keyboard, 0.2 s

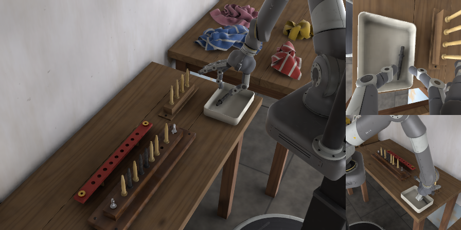R 236 1078 1408, -38 92 -10, -84 -29 46, 27, tips 0 -26 176, 30 124 157, 0 24 178, -30 124 157. Base. Camera 1965, 1 66 75, 100 -1 0

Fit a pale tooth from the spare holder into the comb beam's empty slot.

> r35
